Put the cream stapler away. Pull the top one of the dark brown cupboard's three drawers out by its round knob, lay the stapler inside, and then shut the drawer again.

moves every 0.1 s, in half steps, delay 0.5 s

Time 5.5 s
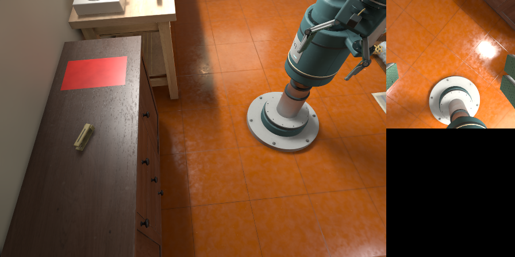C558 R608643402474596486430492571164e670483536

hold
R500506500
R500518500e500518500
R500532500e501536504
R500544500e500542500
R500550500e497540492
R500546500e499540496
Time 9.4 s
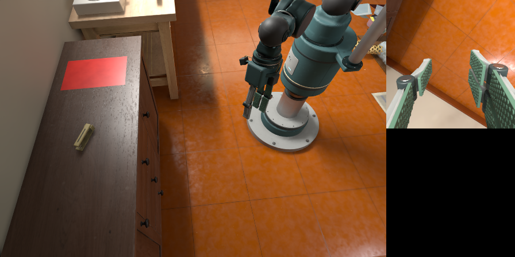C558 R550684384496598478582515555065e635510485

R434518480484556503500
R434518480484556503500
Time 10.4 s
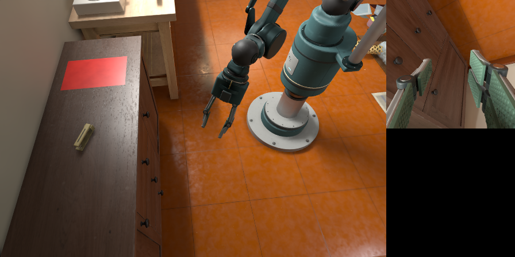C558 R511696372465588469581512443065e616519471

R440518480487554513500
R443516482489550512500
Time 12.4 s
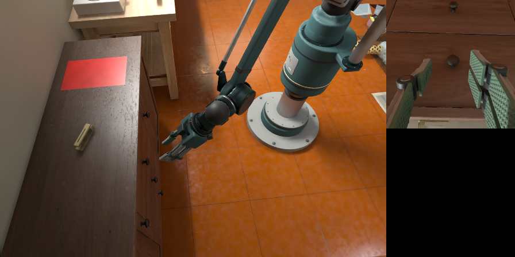C558 R463724359436577494510500401065e586552437

R473516496
R487508498501500502500
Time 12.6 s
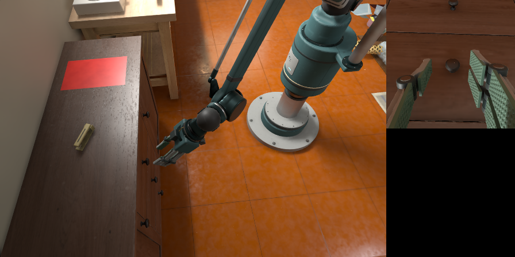C558 R457729358436577494510501401065e580559435

hold
R502498499500500500500
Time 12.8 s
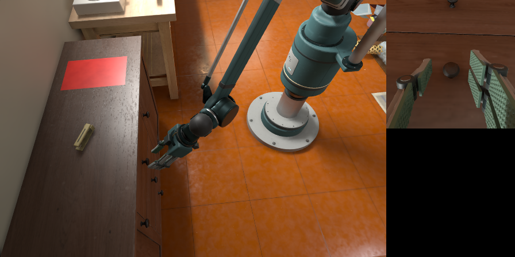C558 R450735357436577494510501401065e576565433

hold
R500500500500500500460
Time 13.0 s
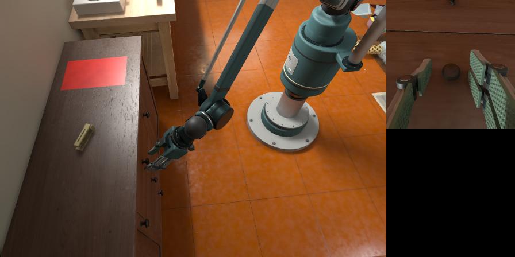C558 R448736357436577494510500401065e574567433

R500500500500500500460
R500500500500500500460
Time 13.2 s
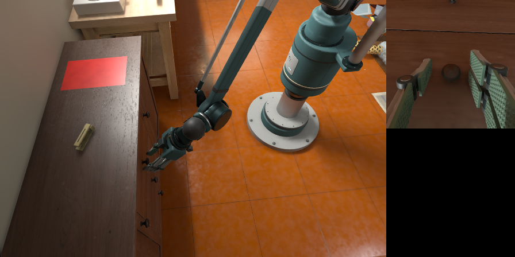C558 R448737357436576494510501401065e574568432

hold
R500500500500500500460
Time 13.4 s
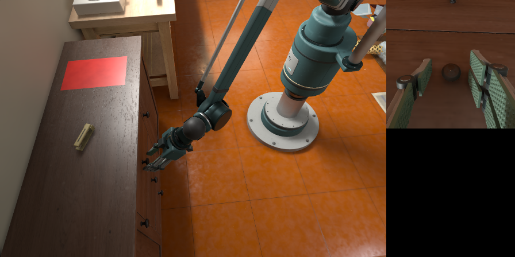C558 R448736357436576494510501401065e574568432

R500500500500500500460
R501500502500500500490
R501500502500500500490
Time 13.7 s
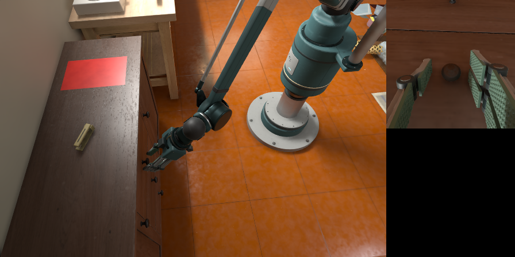C558 R448736357436577494510501401052e574568432

R503500503500500500490
R516500503
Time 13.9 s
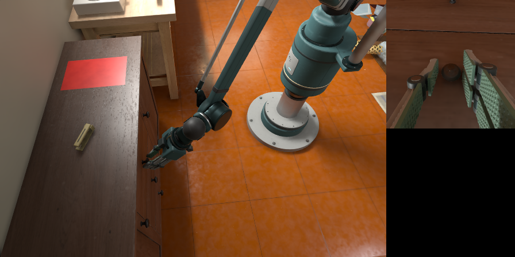C558 R448737356436576494510501401034e574568432

R534500505
R558500508
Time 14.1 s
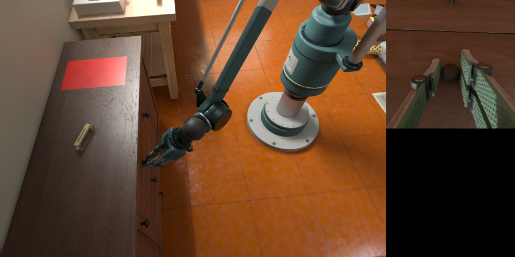C558 R448737356436576494510501401034e574568432

R575500510
R591500511
R599500512
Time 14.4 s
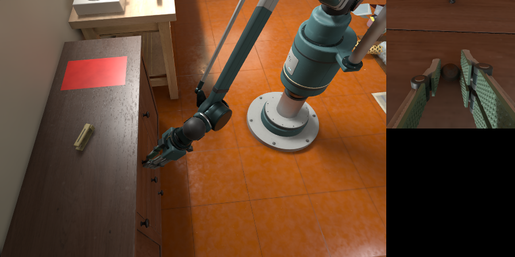C558 R450737356435576494510501401034e574567432

R604498515
R604498515
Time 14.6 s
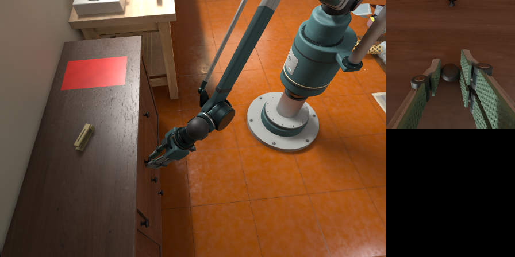C558 R456737357435576494510501401034e576566432

R604498515
R604498515
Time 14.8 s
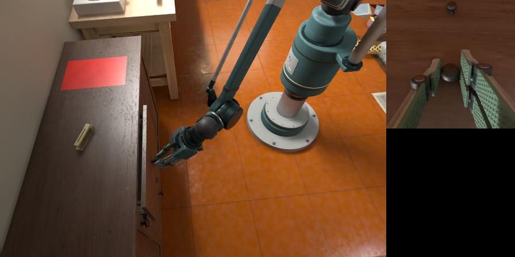C558 R463737358435575494510501401034e580563431

R603498517
R601498516
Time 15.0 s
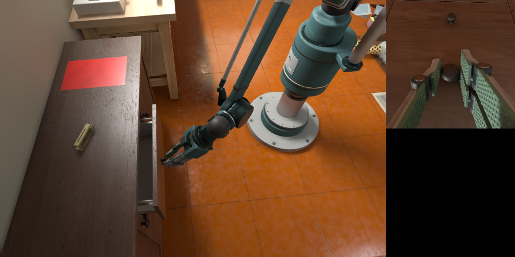C558 R474737359434575494510501401034e585559430

R596498516
R586498517
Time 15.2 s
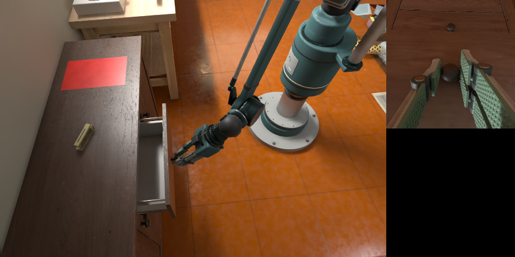C558 R485737360435575494510500401034e590556429

R567498515
R549498513
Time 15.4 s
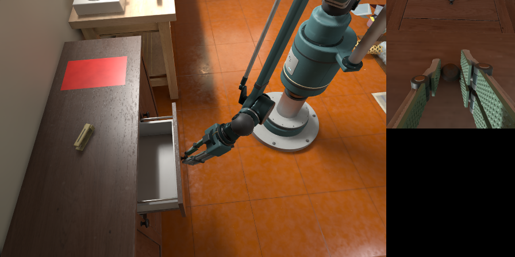C558 R496737361434575494510500401034e595554428

R527498512
hold
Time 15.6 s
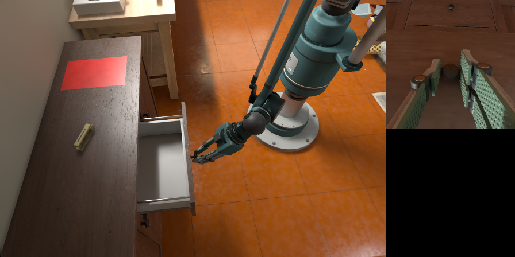C558 R507737362434575494510500401034e599552427

hold
R503498509502500499540
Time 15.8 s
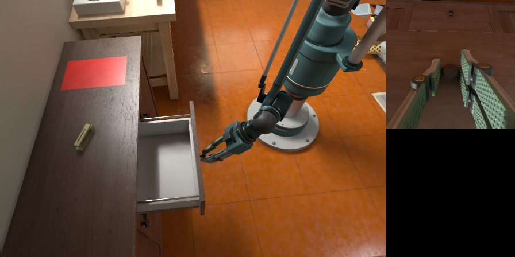C558 R514737363435575494510500401034e603550426

R505498509502502499540
R505496509502502499540
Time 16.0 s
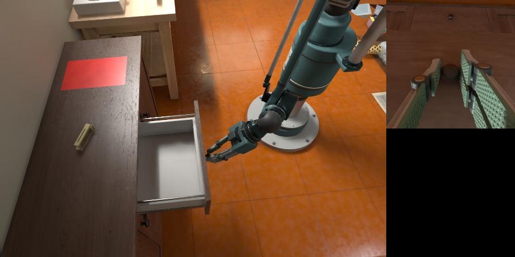C558 R517737363435576494510500401034e604550425

R505496509502502499540
R505494509502502499540
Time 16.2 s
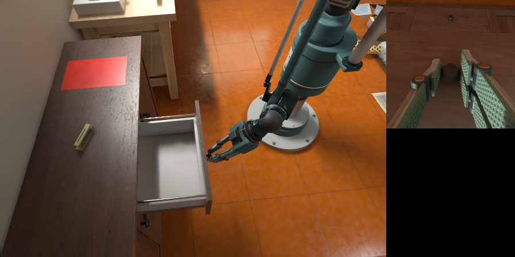C558 R517737363435576493510500401034e604549426

R504490505502500499540
R503476501500500500532
R506452500
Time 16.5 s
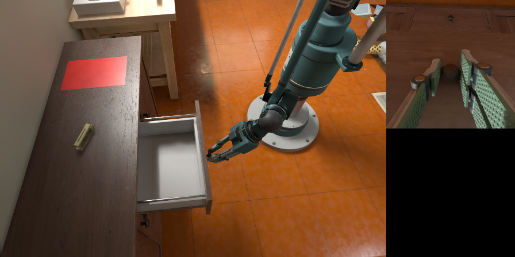C558 R517737363435576493510500401034e604549426

R511428501
R509410501500500500500
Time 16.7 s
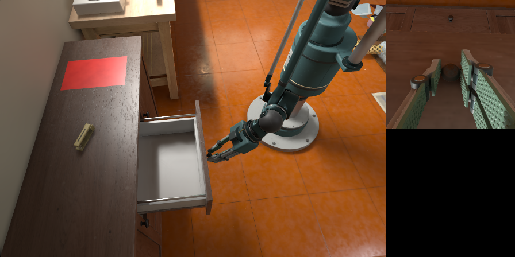C558 R518736364435576494510501400058e605549426

R509400501
R506396500
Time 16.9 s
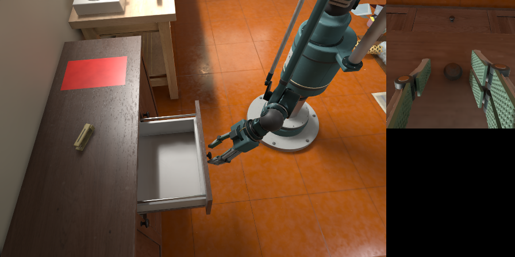C558 R518734364436576494510501401074e606547428

R500394500499498503500
R490396501499494504500
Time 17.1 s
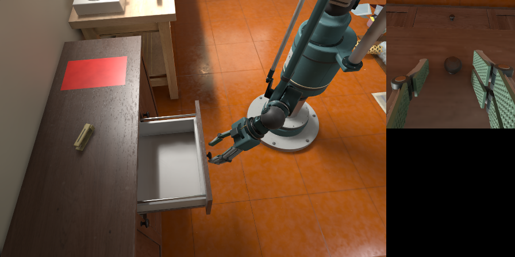C558 R520726364436577494510501400090e610541433

R465406503499488504500
R441420507497484503500
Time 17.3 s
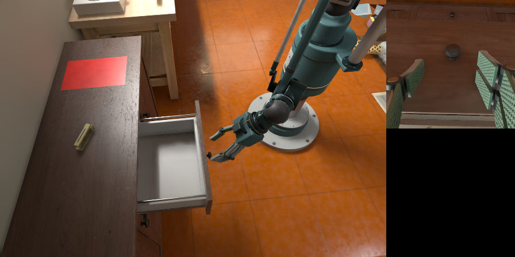C558 R521715364437577495509501400090e615533440

R418444513497478503500
R403466514498472505500
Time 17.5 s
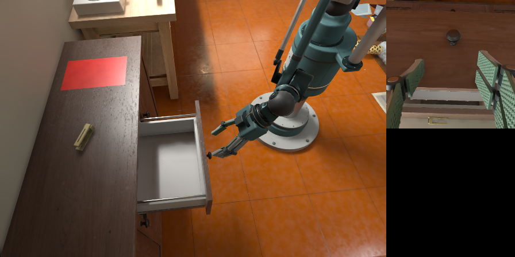C558 R521703365437578495510501400090e620527449

R393480516498472505500
R393486516499472503500
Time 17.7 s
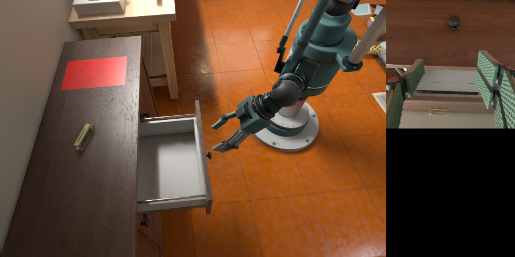C558 R519694365437578494512502401090e624522457

R393490516499470503500
R393492516497470503500
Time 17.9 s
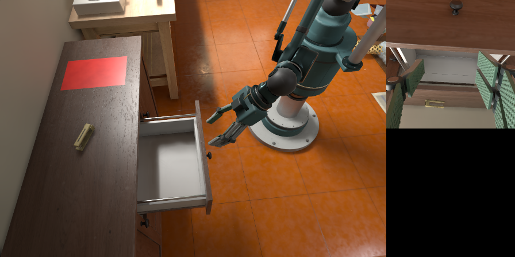C558 R512686366439578489519501402090e623519463

R391490516497472503500
R391490516499472503500
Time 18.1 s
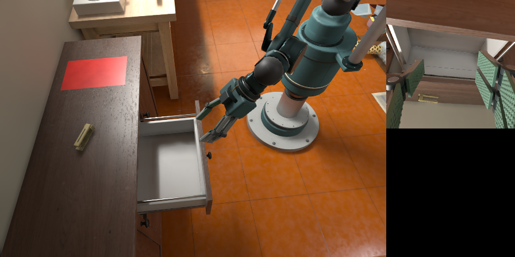C558 R501683367440578483529501404090e619519466

R394490517499472503500
R393490516497472503500
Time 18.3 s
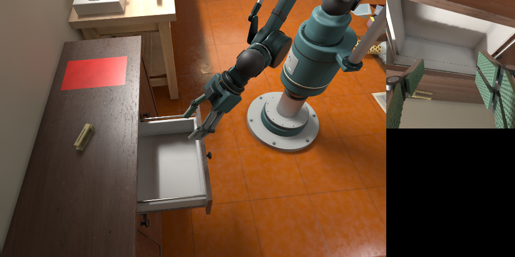C558 R489682369443578477539501408090e614521468

R393492516497472503500
R394492517499472503500
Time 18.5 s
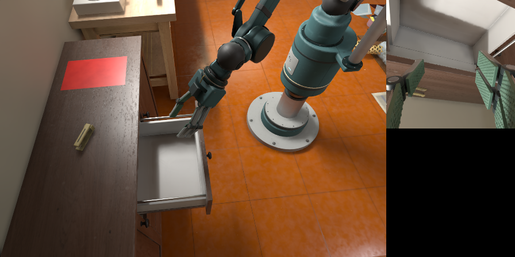C558 R477681370446578470549501413090e608522470

R393490516498474501500
R391490516498474501500
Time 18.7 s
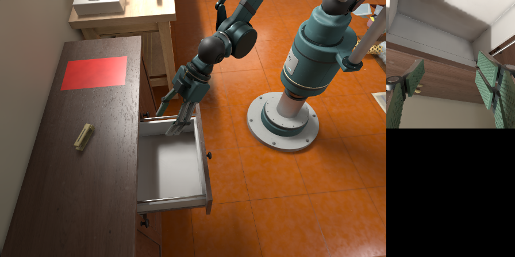C558 R466680372450579464559501419090e601525471

R391492516497472503500
R393492516497472503500
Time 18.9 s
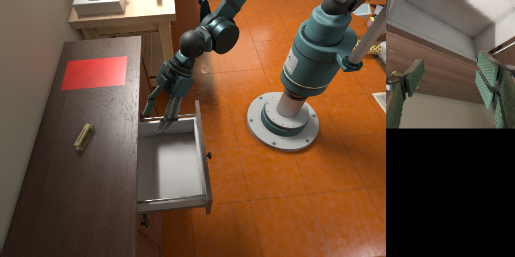C558 R454679374454579459567500426090e594528473

R394492517497474503500
R394492517496474501500
